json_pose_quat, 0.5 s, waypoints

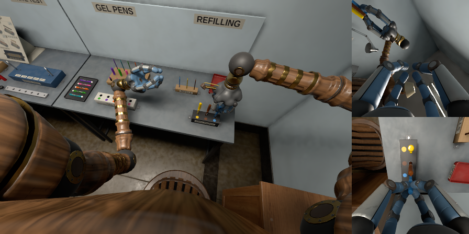R 540 -122 144, 0 0 -100, 71 -71 0, 8, tips 0 -13 178, 14 0 179, 0 15 179, -14 0 179. L 560 202 292, 0 -87 50, 100 -1 -1, 22, tips 0 21 179, 20 0 179, 0 -21 179, -20 0 179. Camera 100 14 771, 47 10 -88, 22 -98 0
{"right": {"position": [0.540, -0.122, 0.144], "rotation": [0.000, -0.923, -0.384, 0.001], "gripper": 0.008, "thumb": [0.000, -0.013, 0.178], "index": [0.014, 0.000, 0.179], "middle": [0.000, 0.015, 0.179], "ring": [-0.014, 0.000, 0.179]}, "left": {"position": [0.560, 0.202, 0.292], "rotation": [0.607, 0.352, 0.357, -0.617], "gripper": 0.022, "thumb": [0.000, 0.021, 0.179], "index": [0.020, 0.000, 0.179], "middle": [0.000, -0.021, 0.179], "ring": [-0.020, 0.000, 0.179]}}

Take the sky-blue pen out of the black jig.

{"right": {"position": [0.540, -0.122, 0.207], "gripper": 0.000, "thumb": [0.000, -0.005, 0.174], "index": [0.004, 0.000, 0.173], "middle": [0.000, 0.004, 0.173], "ring": [-0.004, 0.000, 0.173]}}
